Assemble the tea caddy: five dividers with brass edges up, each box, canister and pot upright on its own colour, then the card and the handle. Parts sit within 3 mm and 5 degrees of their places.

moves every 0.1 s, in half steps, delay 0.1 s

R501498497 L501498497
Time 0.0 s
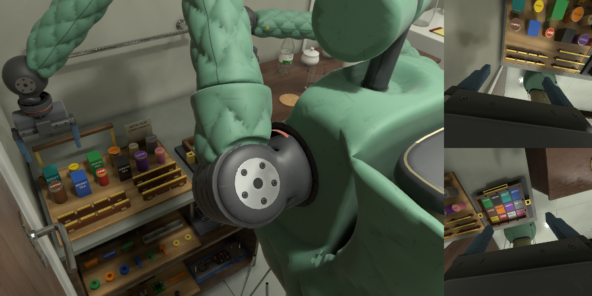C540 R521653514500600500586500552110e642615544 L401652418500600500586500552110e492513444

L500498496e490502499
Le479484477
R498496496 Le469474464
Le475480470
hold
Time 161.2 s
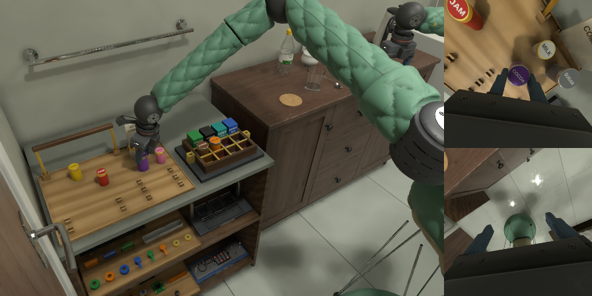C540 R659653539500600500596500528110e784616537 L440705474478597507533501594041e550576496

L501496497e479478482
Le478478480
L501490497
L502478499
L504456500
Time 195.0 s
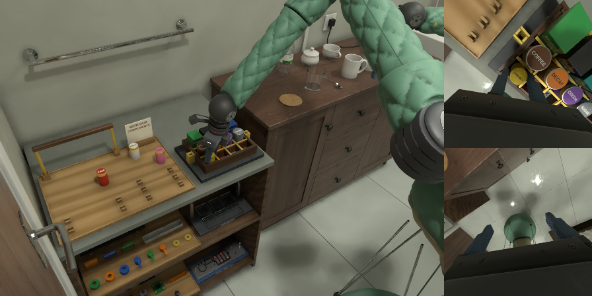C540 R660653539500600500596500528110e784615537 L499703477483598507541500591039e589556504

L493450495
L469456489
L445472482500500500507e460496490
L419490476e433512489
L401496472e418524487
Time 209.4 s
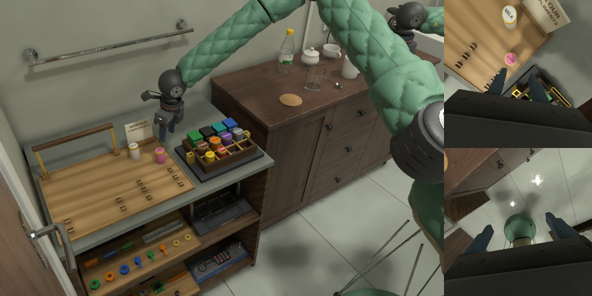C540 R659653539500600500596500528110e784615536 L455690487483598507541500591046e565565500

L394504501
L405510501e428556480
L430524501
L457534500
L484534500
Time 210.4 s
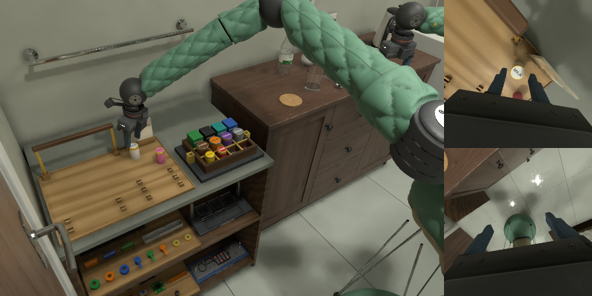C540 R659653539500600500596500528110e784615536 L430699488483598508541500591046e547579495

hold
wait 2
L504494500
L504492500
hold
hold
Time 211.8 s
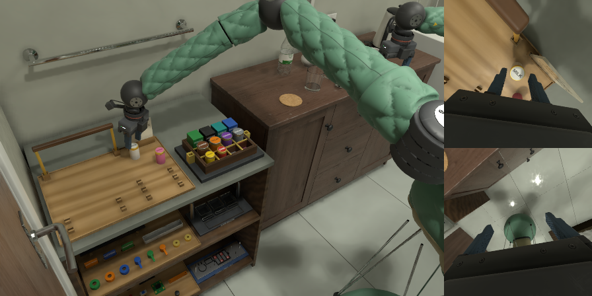C540 R659653539500600500596500528110e784615536 L430703488483598508541500591046e546582495

L502522499
L502510499
hold
L504496498
L504496498501500502483
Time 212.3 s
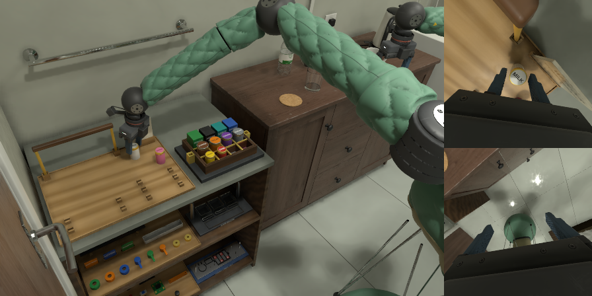C540 R659653539500600500596500528110e784615536 L430707488483598508541500591046e545584495

hold
L502496499500500500500
hold
L502496499500500500493
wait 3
L502482499
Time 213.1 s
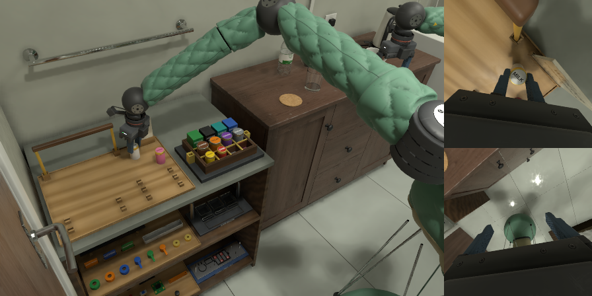C540 R659653539500600500596500528110e784615536 L430707488482598508541500591033e545584495

L502466499
L502438499e510478501
L504414498e516460500
L505396497
L513396500
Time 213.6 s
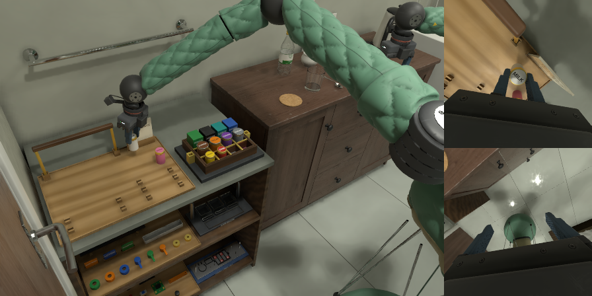C540 R659653539500600500596500528110e784615536 L430694488482598508541500591033e548576495

L539410501
L569430501
L595450503e582460526
L609468505e587466526
L616484503e591474526
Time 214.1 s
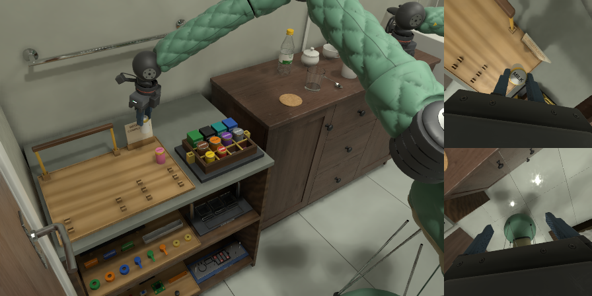C540 R659653539500600500596500528110e784615536 L448675489482598508541500591033e567558498

L616494503e589484525
L614498504e589486522
L612498505e590488519
L617500505e596492518
L616498503e599490515
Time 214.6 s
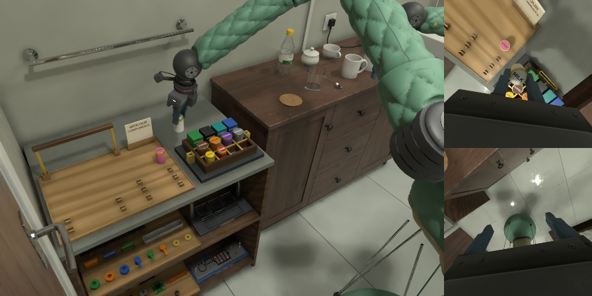C540 R659653539500600500596500528110e784615537 L475675490482598508541500591033e586552501

L615498502e597496511
L613498503e598498508
L611504504e597502507
L609514505e579484494
L598532501e532458478
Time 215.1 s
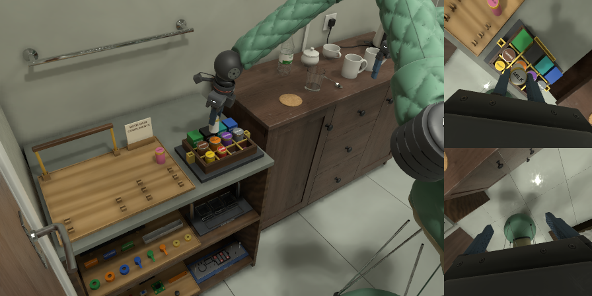C540 R660653539500600500596500528110e784615537 L508676491482598508541501591033e616545501

L587546501e502460478
L556560499e489498501
L529566498e485538519
L508554498
L502532499
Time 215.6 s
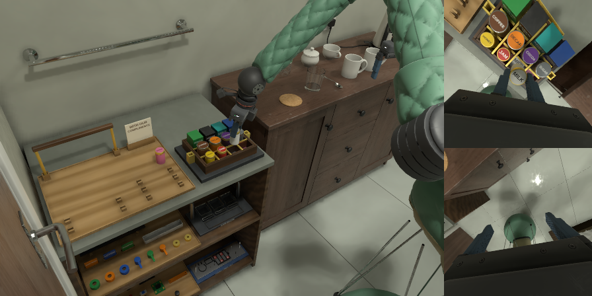C540 R659653539500600500596500528110e784616537 L521690491482598508541500591033e615544500

L499510498
hold
hold
hold
hold
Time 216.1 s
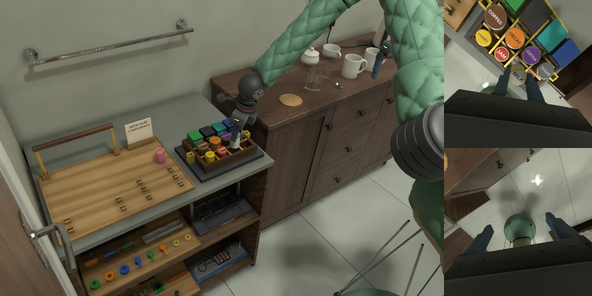C540 R660653539500600500596500528110e784615537 L521692491482598508541500591033e614545501

hold
hold
hold
L500498496
hold
L498502496
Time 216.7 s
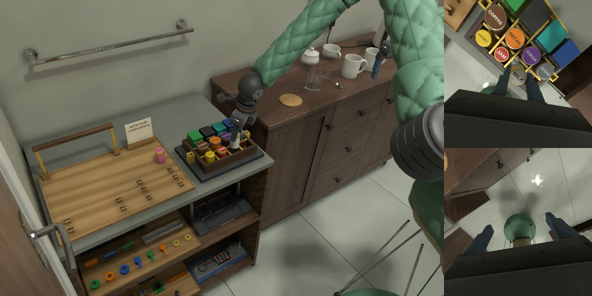C540 R660653539500600500596500528110e784615537 L521692491482598508541500591033e614545501

L495510496
L495516496
L498518496
L500520496
L500526496
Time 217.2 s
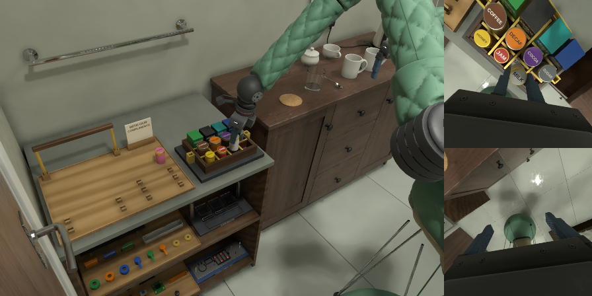C540 R660653539500600500596500528110e784615537 L520695491482598508541500591033e613547502

L500530496
L499532498
L499528498
L499520498
L500510496
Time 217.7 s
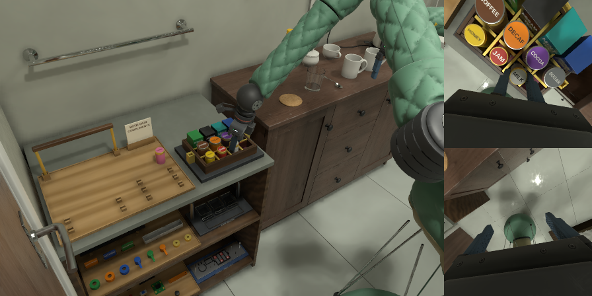C540 R660653539500600500596500528110e784615537 L520703491482598508541500591033e611554505

hold
hold
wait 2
L499498498
hold
hold
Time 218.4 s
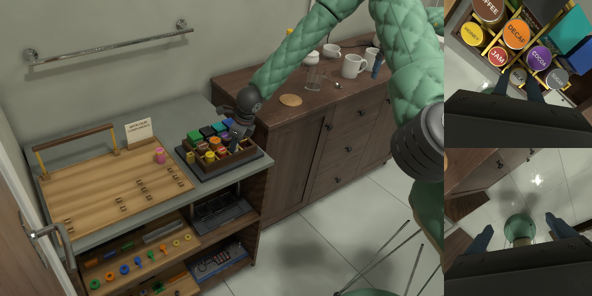C540 R660653539500600500596500528110e784615537 L520704491482598508541500591033e611555505

hold
hold
hold
L495502496
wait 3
L498502496500498500510
L498502496500498500506e489504501
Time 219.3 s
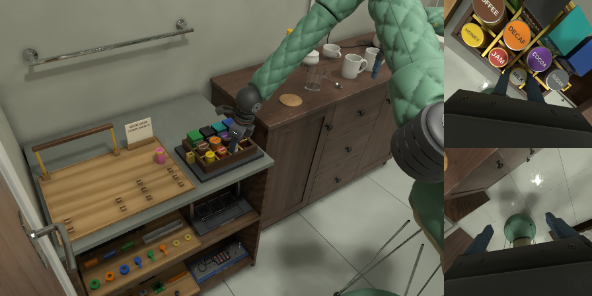C540 R660653539500600500596500528110e784615537 L520704491482598508541500591033e610556506

hold
hold
hold
hold
hold
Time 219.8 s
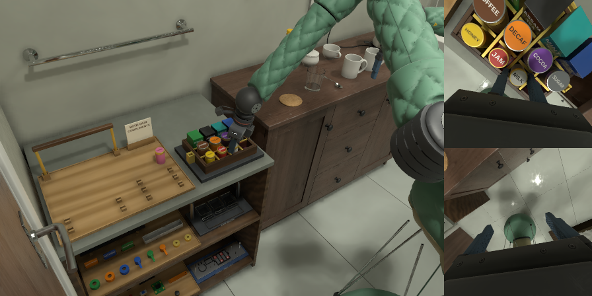C540 R660653539500600500596500528110e784615537 L520705491482598508540500591039e609555505

L501498497
hold
hold
L498488496
L498472496
L496448497
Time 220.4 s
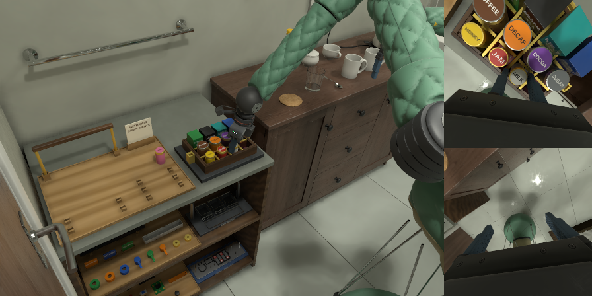C540 R660653539500600500596500528110e784615537 L520704491482598507540500591039e610554505

L489432497
L464430492
L437438489502500499507
L413458486e436490491
L399474486e423506496
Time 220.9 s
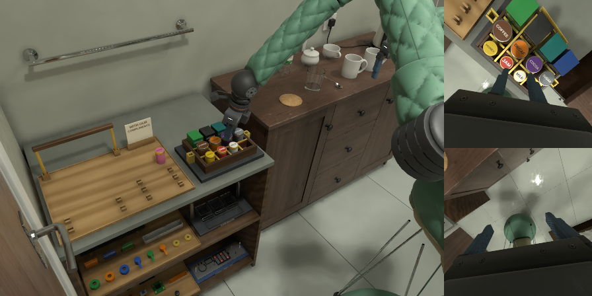C540 R660653539500600500596500528110e784615537 L513689490482598508540500591039e608544500

L393488483e418520499
L396494484498500501500e419530501
L397496483e418534499
L395496482
L396504484
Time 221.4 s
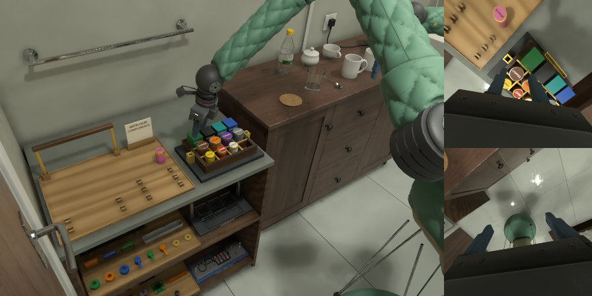C540 R660653539500600500596500528110e784615536 L484685487483598507541500591046e582546498

L394508485
L398522484e415554494
L407532484
L433546489
L462548493
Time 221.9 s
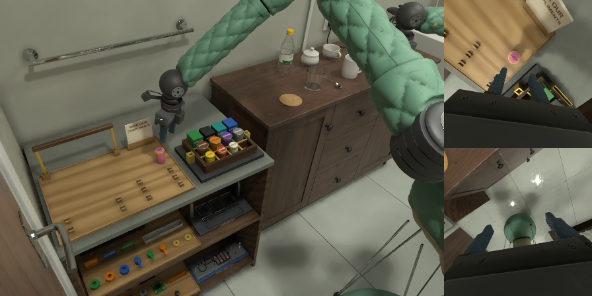C540 R659653539500600500596500528110e784615536 L458691484483598507540500591046e562557496

L484540495
L496524497
L503508501
L503500501500502500500
L502496499
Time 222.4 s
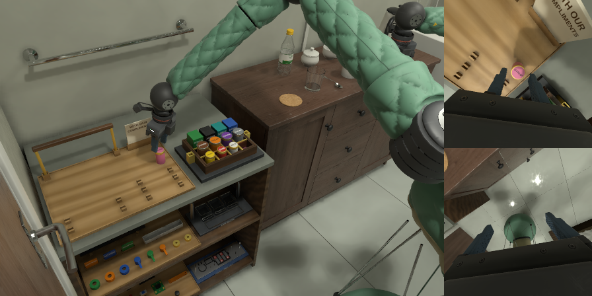C540 R659653539500600500596500528110e784615536 L454699483482598507541500591046e558562496

hold
hold
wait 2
L504496498
L504494500
hold
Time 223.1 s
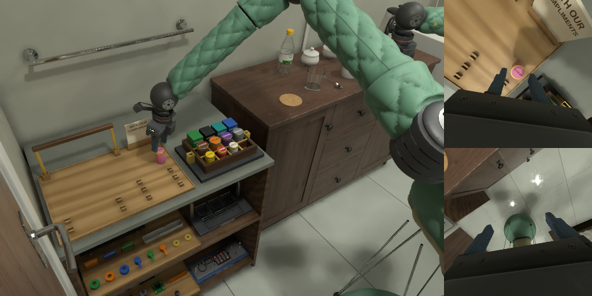C540 R659653539500600500596500528110e784615536 L454699483483598507541500591046e558562496

hold
hold
L502506499
L502516499
L502528499
L500534500
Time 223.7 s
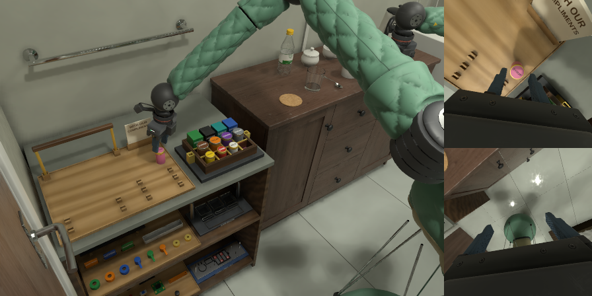C540 R659653539500600500596500528110e784615536 L455701484483598507541500591046e558564496

L501528497e486530503
L501516497e489520501
L501504497503498501500e495518503
hold
hold
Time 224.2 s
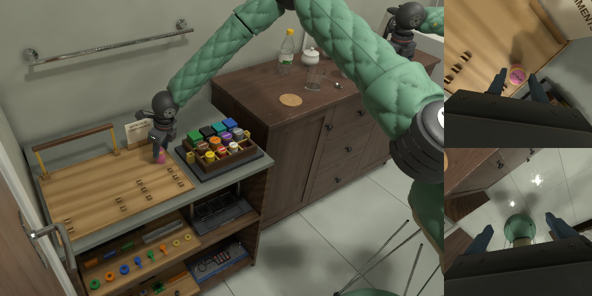C540 R659653539500600500596500528110e784615536 L454707484483598508541500591046e555567496

L502496499500500500483
hold
hold
hold
L501496497500500500493
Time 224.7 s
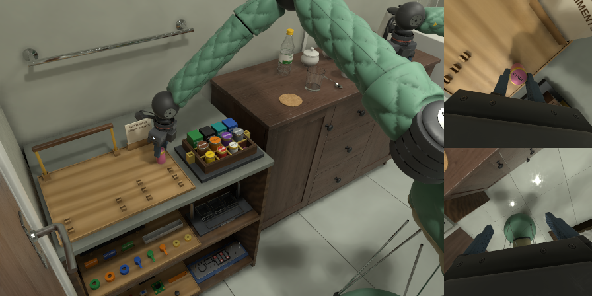C540 R659653539500600500596500528110e784615536 L454707484483598508541500591033e555567496

hold
hold
L502496499500500500504
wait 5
L501484497
L501468497
L502440499
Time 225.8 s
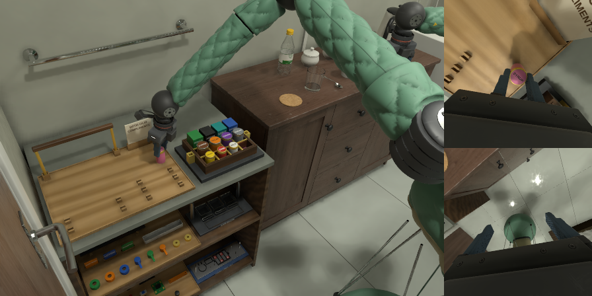C540 R659653539500600500596500528110e784615536 L454706484483598508541500591033e555567496

L504416500
L506398499e538456502
L514396501e544452501
L537412505
L566430512
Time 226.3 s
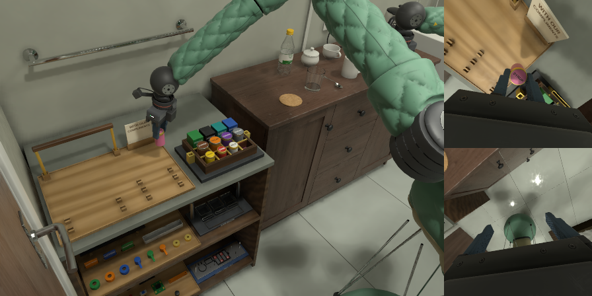C540 R659653539500600500596500528110e784615536 L456684484483598508541500591033e563554495

L591452517
L604470519e595478519
L612486521e596484518
L610492522e594490518
L611498520e596496518
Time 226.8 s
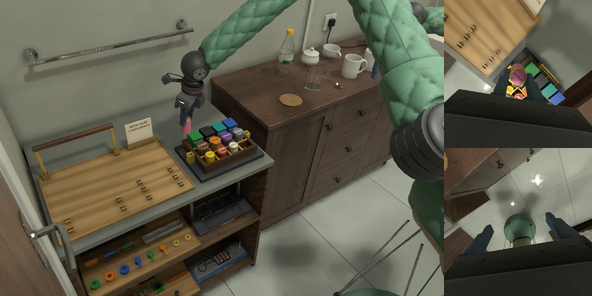C540 R660653539500600500596500528110e784615537 L484675489482598508541500591033e591542497

L611498520e599498515
L609500521e599502510
L609500521e600506508
L608504519e582488496
L608514519e544458476
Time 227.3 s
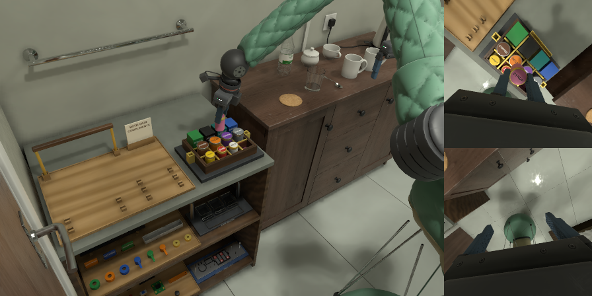C540 R660653539500600500596500528110e784615537 L510675494482598508541500591033e612539498

L596530518e508454473
L578546514e500486491
L552560508e503532519
L525566505e507564537
L510552501e503562535
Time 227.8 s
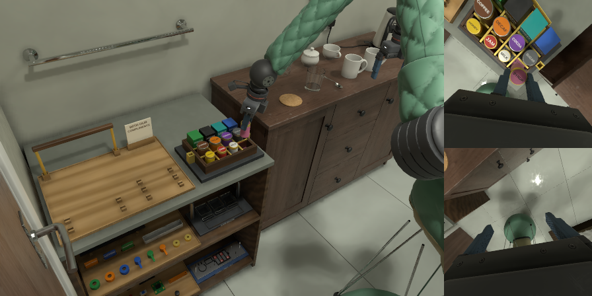C540 R660653539500600500596500528110e784615537 L531688498483598508540500591033e619535495

L502532499e497542524
L499512494e497524515
hold
hold
hold
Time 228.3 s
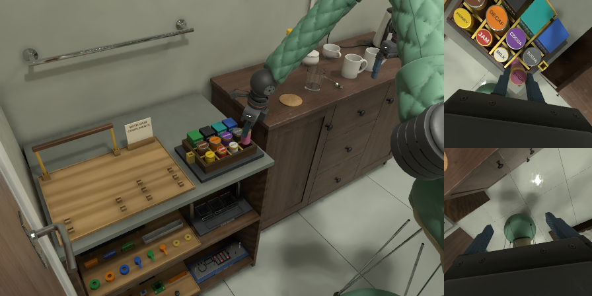C540 R660653539500600500596500528110e784615537 L531692498483598508541500591033e619539498

hold
hold
hold
L498498496
L495500496
hold
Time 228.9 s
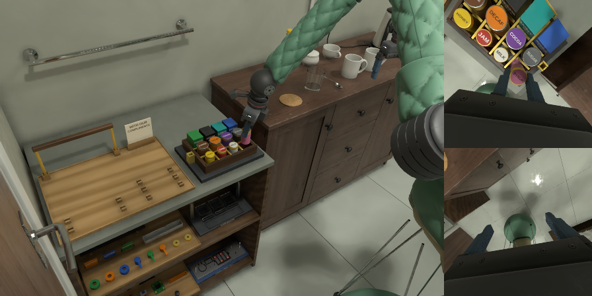C540 R660653539500600500596500528110e784615537 L531692498483598508541500591033e619539498

hold
hold
hold
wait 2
L501504497
L501512497501500497500
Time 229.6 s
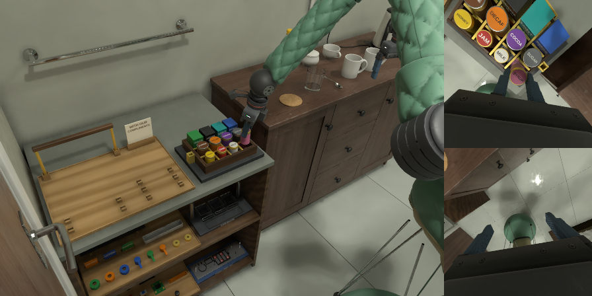C540 R660653539500600500596500528110e784615537 L531693498483598508541500591033e618540498

L501518497
L500520496
L500524496500500500500e501538518
L501528497e502544520
L501530497e497542520
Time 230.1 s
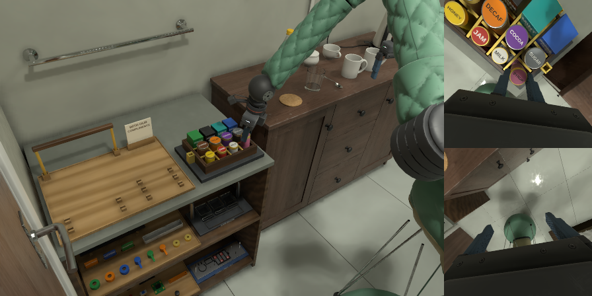C540 R660653539500600500596500528110e784615537 L531698498484598508540500591033e617544500

L499528498e492538518
L498522496
L498514496
L500504496
hold
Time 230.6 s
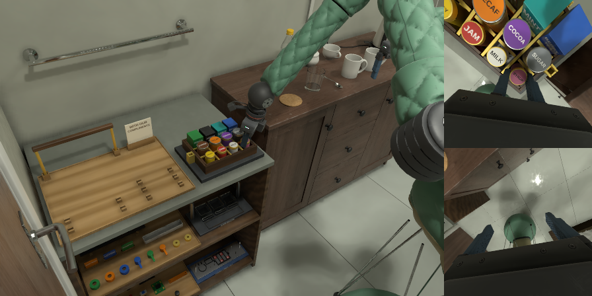C540 R660653539500600500596500528110e784615537 L531704498484598508540499591033e616550503

hold
L499500498
hold
hold
L498502496500500500510
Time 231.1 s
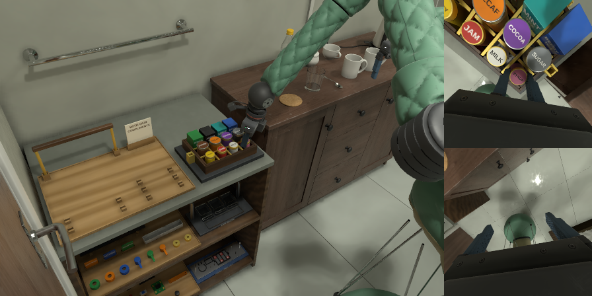C540 R660653539500600500596500528110e784615537 L531704498484598508540500591033e616550503

L498502496500500500506
hold
hold
L501498497
hold
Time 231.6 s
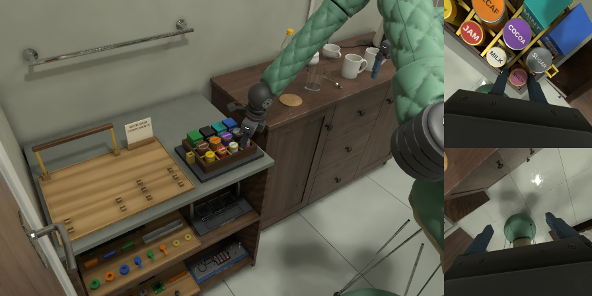C540 R660653539500600500596500528110e784615537 L531705498484598507540500591039e616551504

hold
hold
L498486496
L498468496
L495440498500502500500
L487420498500506500500
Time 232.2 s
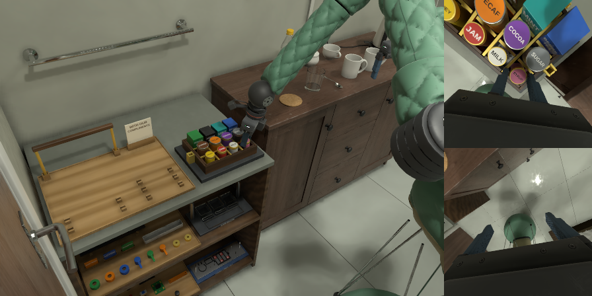C540 R660653539500600500596500528110e784615537 L531702498484598508540500591039e617548502

L468416499497518499500
L449424498493530499500e484470484
L438450499493536499500
L433468502493540499483
L435486501493540499500
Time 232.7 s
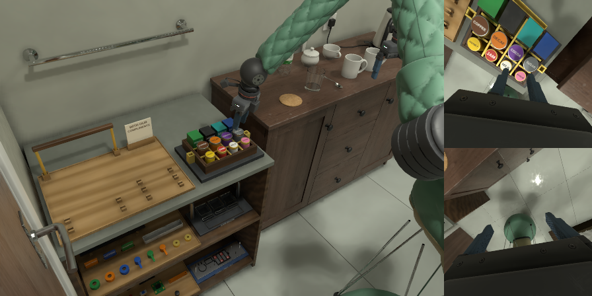C540 R660653539500600500596500528110e784615537 L522683498485599507557503582039e615536496

L435492501493538499500
L436496500493538499500e439518506
L436496499493540499500
L436498499496540500500
L436498500496538500500
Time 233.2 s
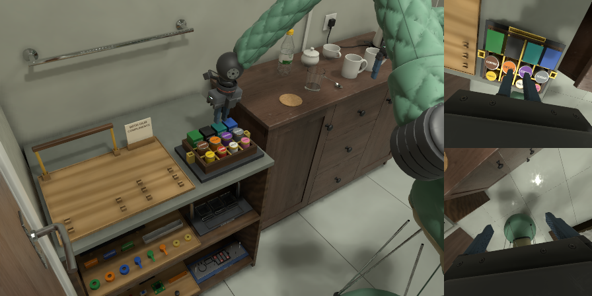C540 R660653539500600500596500528110e784615537 L504681500488599505584507554022e597537496

L435500501495540498500
L435500501495540498500e453540514
L434500499495540498500e461552521
L437498502496538500500e460546515
L438498499497538499500e456544510
